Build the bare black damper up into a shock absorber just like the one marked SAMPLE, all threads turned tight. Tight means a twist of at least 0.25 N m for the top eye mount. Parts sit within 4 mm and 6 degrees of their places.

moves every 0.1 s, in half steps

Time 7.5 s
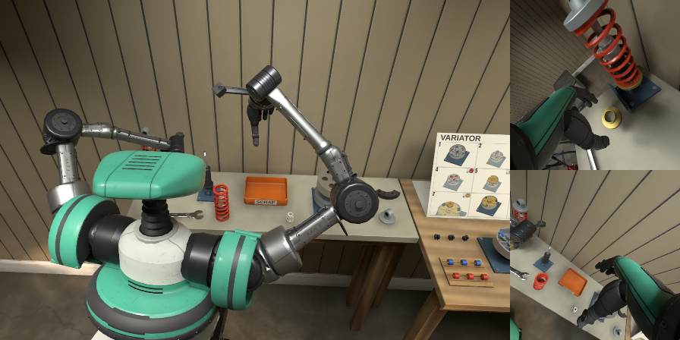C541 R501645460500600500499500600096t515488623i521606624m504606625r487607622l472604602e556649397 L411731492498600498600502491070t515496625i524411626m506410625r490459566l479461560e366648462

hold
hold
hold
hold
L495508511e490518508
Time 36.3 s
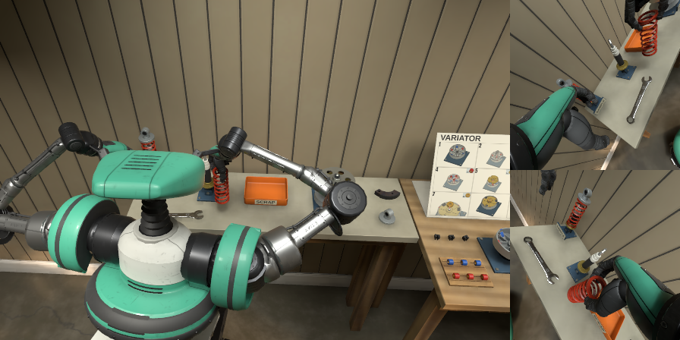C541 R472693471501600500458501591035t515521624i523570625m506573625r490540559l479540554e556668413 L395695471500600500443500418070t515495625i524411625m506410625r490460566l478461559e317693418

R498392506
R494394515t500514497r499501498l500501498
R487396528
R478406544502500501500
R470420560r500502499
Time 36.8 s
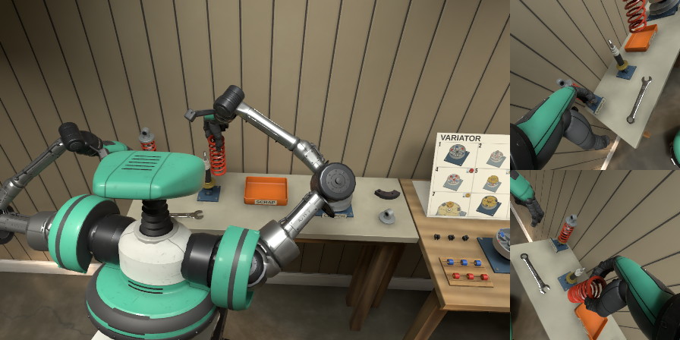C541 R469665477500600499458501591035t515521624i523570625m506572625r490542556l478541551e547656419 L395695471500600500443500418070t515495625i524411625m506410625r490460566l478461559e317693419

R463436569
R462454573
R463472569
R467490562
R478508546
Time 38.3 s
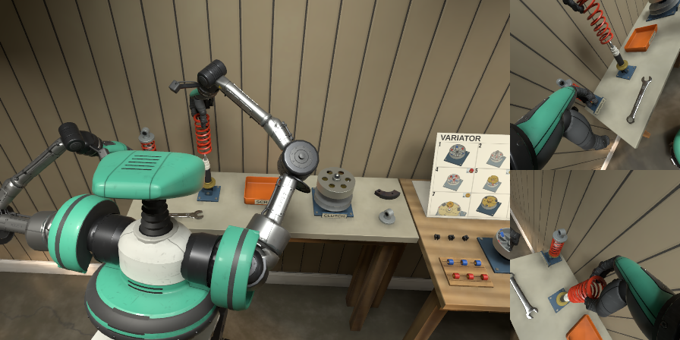C541 R457664498500600493458506590035t515521624i523570625m506572625r490543556l478541551e528652432 L395695471500600500443500418070t515495625i524411625m506410625r490460566l478461559e317693419

R499568498498500499500
R501570498
R501570498
R499570498
R501564498
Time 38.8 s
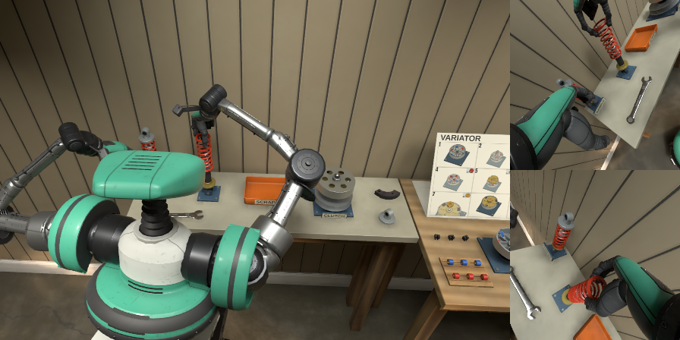C541 R457682498500600492458507590035t515521624i523570625m506572625r490543556l478541551e533660433 L395695471500600500443500418070t515495625i524411625m506410625r490460566l478461559e317693419

R501556498
R501544498
R501534498
R499520498498500499500
R498508499
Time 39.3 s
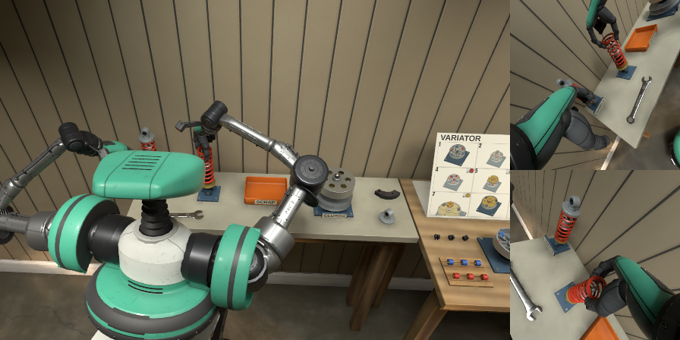C541 R457695498500600492458508590035t515521624i523570625m506572625r490543556l478541551e536666433 L395695471500600500443500418070t515495625i524411625m506410625r490460566l478461559e317693419

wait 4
R500496500
hold
R500496500
hold
R501496498
hold
hold
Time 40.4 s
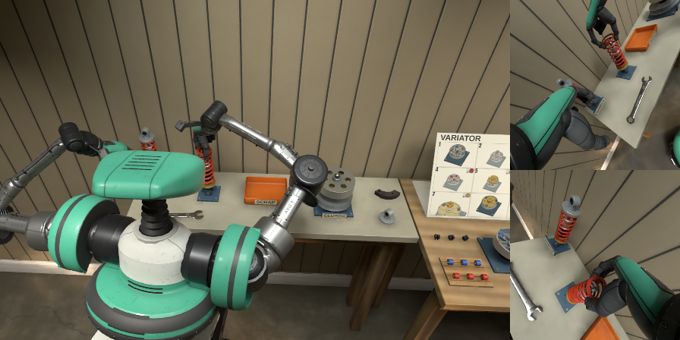C541 R457695498500600491458508590035t515521624i523570625m506572625r490543556l478541551e536666433 L395695471500600500443500418070t515495625i524411625m506410625r490460566l478461559e317693419

R502502501
R504504501
R502506501
R502506501
R500508500
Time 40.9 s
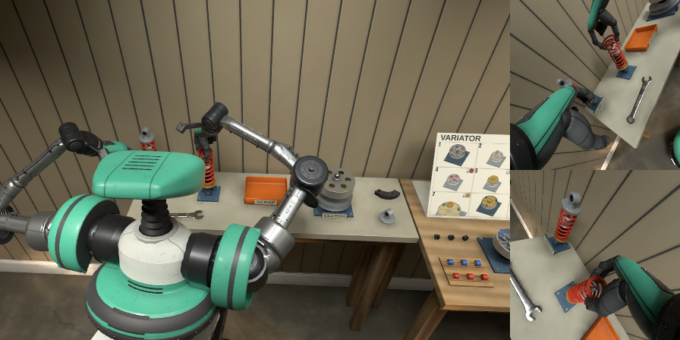C541 R457697498500600491458508590035t515521624i523570625m506572625r490543556l478541551e536666433 L395695471500600500443500418070t515495625i524411625m506410625r490460566l478461559e317693419

R501508498
R501506498
R501506498499500502500
hold
hold
R500498500
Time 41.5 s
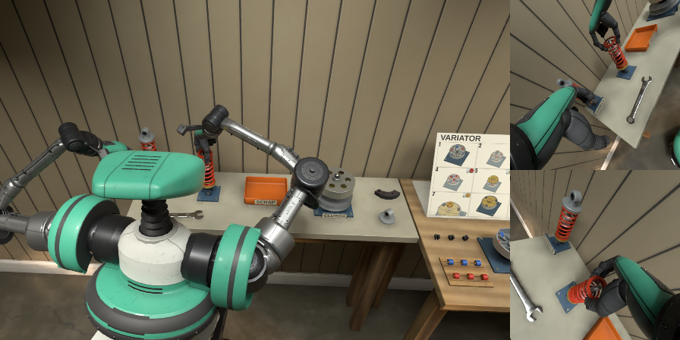C541 R457699498499600491458508590035t515521624i523570625m506572625r490543556l478541551e537667433 L395695471500600500443500418070t515495625i524411625m506410625r490460566l478461559e317693419

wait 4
R500498500
Rt500507499i500496499m500495499
Rt500501500i500499500m500499500
Rt500499500i500501500m500501500
Rt500499500i500502500m500502500
Rt500499500i500503500m500503500
Rt500498500i500503500m500504500
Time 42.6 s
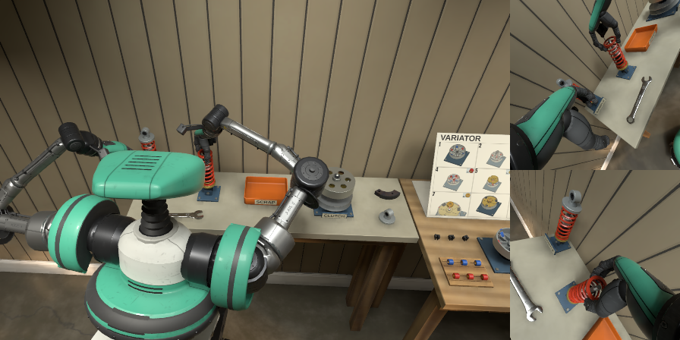C541 R457698498499600491458508590039t515519624i524573625m506574625r490543556l478541551e537667433 L395695471500600500443500418070t515495625i524411625m506410625r490460566l478461559e317693419

Rt500492500i500510500m500509500r500499502l500499502
Rt500486500i500514500m500515500r500498506l501498505
R500498500t500487500i500514500r500498504l500499504
Rt500492500m500507500r500497504
Rr500498504l500500502
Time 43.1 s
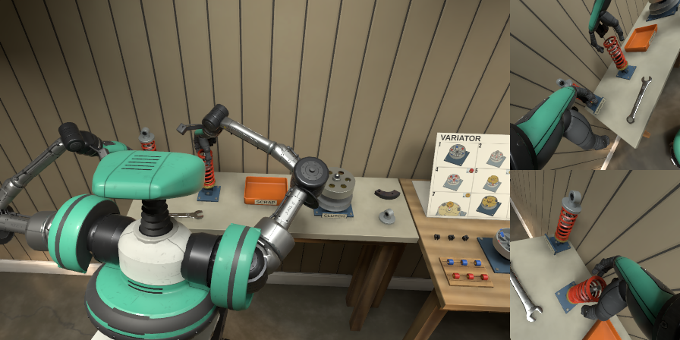C541 R457698498499600491458508590069t515505624i524589626m506590625r490541561l478540555e537667433 L395695471500600500443500418070t515495625i524411625m506410625r490460566l478461559e317693419

R502490499500502500500
R507466498501508498500
R522446495502514499500r500500502l500500502
R550440490502520499500
R580452486502524499500r500501501
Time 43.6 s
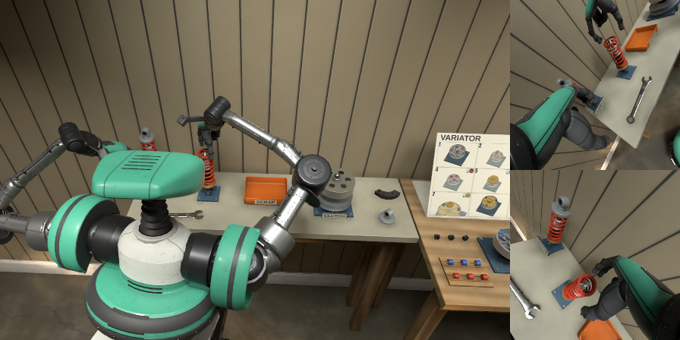C541 R462689497499600492467507594070t515504624i524589626m506590625r490539565l478540558e538663430 L395695471500600500443500418070t515495625i524411625m506410625r490460566l478461559e317693419

R600476481501522498500r500501501l501500501
R608498481501520498500
R608510481500518500500
R608512481501518498500
R607512478501518498500l500499501e550516434
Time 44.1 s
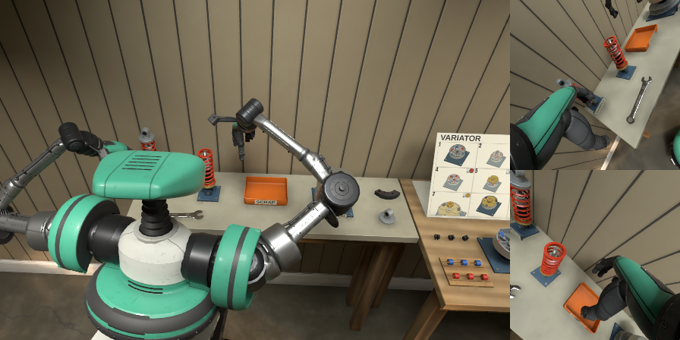C541 R491687492498600494486506599070t515504624i524589626m506590625r490540566l479540559e554666415 L395695471500600500443500418070t515495625i524411625m506410625r490460566l478461559e317693419

R607512478501518498500e544514433
R608512481501518498500
R608514481501518498500
R608514481501520498500
R606512480501520498500
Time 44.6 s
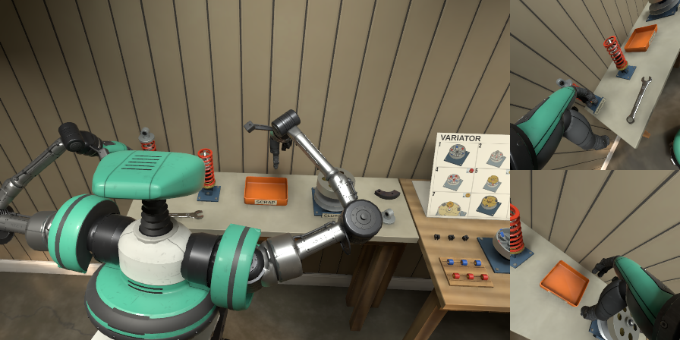C541 R521691486498600496504505600070t515504624i524589626m506590625r490540566l479539560e564672397 L395695471500600500443500418070t515495625i524411625m506410625r490460566l478461559e317693418

R606512480501518498500
R608512481501518498500
R609512479501518498500
R608512481502520499500
R608512481502520499500
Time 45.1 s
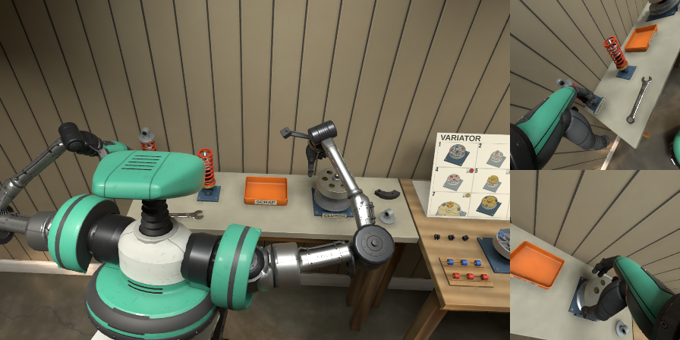C541 R550695481498600497521503598070t515504624i524589626m506590625r490540566l479539560e568677382 L395695471500600500443500418070t515495625i524411625m506410625r490460566l478461559e317693418

R608514481501518498500
R608514481501518498500
R608512481501520496500
R609512479503520497500
R607512478502518499500
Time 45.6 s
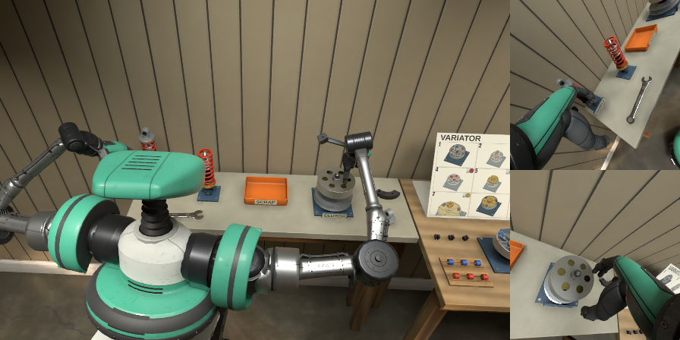C541 R580699475499600499539502592070t515504624i524589626m506590625r490540566l479539560e569680374 L395695471500600500443500418070t515495625i524411625m506410625r490460566l478461559e317693418

R606512480501518498500
R606516480501520498500
R604528482503520497500
R595542483503520497500
R576558487501514498500
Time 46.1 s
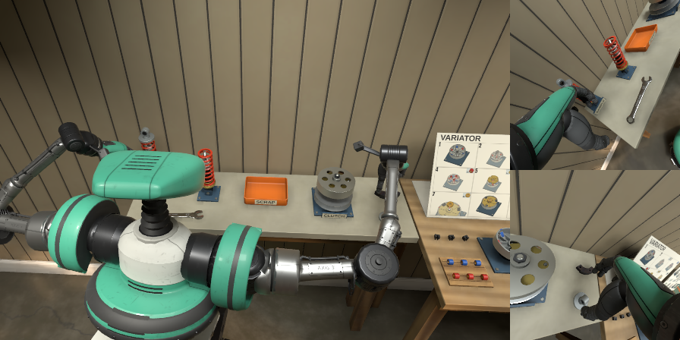C541 R608705470500600500555500584070t515504624i524589626m506590625r490540566l479539560e569682373 L395695471500600500443500418070t515495625i524411625m506410625r490460566l478461559e317693418

R552570491501508498500
R531572493
R514566495
R504554499
R500538500
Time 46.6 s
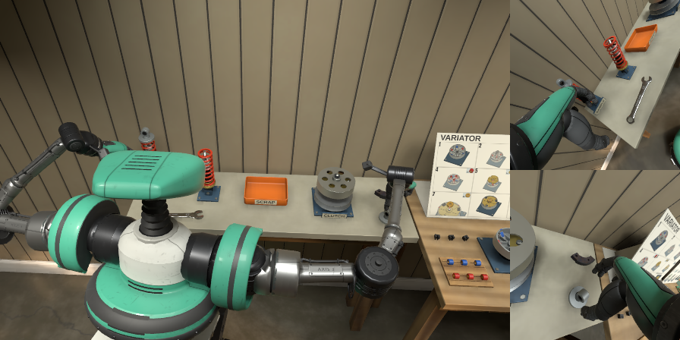C541 R617723469500600500558500582070t515504624i524589626m506590625r490540566l479539560e569684372 L395695471500600500443500418070t515495625i524411625m506410625r490460566l478461559e317693418

R498520499
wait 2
R500498500
Rt500499500i500501500
Rt500495501i499506501m500503501r500499505l500500502
Rt500489500i498512500m499509501r499505532l501498517
